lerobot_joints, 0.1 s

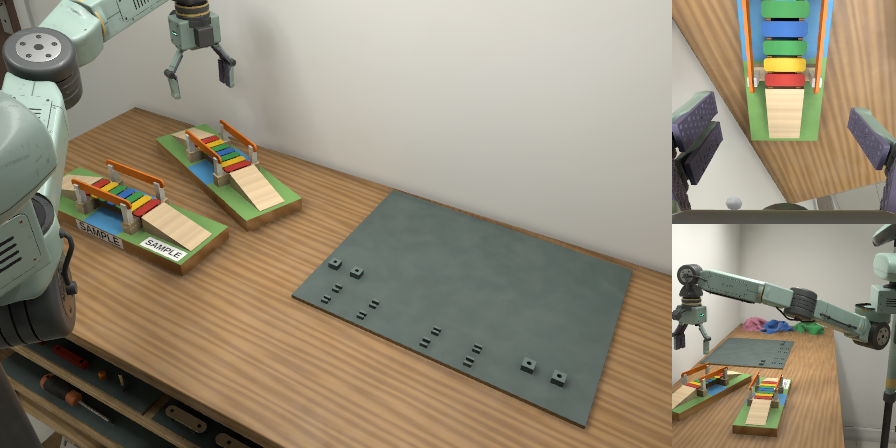R joints -46 112 95 46 70 101 -69, 838 237 189, 1 1 -100, -92 39 -1, 103. Torso joints 617. Base. Camera -32 -551 693, 71 38 -60, 49 -87 2
{"j1.pos": -45.5, "j2.pos": 112.5, "j3.pos": 95.4, "j4.pos": 46.5, "j5.pos": 70.4, "j6.pos": 101.0, "j7.pos": -69.2, "grip.pos": 86, "t1.pos": 617.3, "forward.pos": 0.0, "left.pos": 0.0, "turn_left.pos": 0.0}

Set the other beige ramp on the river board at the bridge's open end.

{"j1.pos": -45.3, "j2.pos": 113.6, "j3.pos": 94.8, "j4.pos": 47.0, "j5.pos": 69.4, "j6.pos": 102.6, "j7.pos": -70.3, "grip.pos": 100, "t1.pos": 617.2, "forward.pos": 0.0, "left.pos": -0.2, "turn_left.pos": 0.0}
